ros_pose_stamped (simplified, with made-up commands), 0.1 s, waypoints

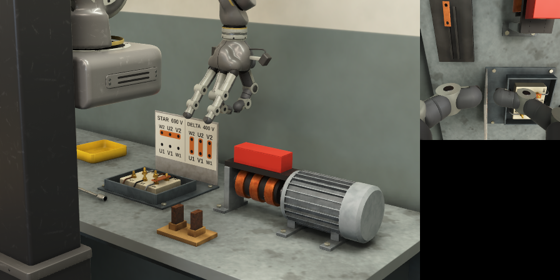R 588 98 206, -1 1 -100, -100 4 1, 12, tips 0 -22 157, 30 120 161, 0 14 158, -30 122 159. Base. Camera -714 -910 573, 74 62 -26, 64 -77 1
pose: {position: {x: 0.5881, y: 0.0978, z: 0.2056}, orientation: {x: 0.694, y: -0.720, z: -0.006, w: 0.001}}
gripper: {position: 0.0124}
thumb: {thumb_x: 0.0000, thumb_y: -0.0217, thumb_z: 0.1569}
index: {index_x: 0.0303, index_y: 0.1199, index_z: 0.1612}
middle: {middle_x: 0.0000, middle_y: 0.0140, middle_z: 0.1584}
ring: {ring_x: -0.0303, ring_y: 0.1219, ring_z: 0.1591}
base: {forward: 0.0000, left: 0.0000, turn_left: 0.000}

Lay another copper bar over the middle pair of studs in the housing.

pose: {position: {x: 0.6421, y: 0.0426, z: 0.1850}, orientation: {x: 0.709, y: -0.705, z: -0.008, w: -0.003}}
gripper: {position: 0.0155}
thumb: {thumb_x: 0.0000, thumb_y: -0.0205, thumb_z: 0.1583}
index: {index_x: 0.0303, index_y: 0.1242, index_z: 0.1574}
middle: {middle_x: 0.0000, middle_y: 0.0189, middle_z: 0.1602}
ring: {ring_x: -0.0303, ring_y: 0.1247, ring_z: 0.1578}
base: {forward: 0.0009, left: 0.0000, turn_left: 0.000}
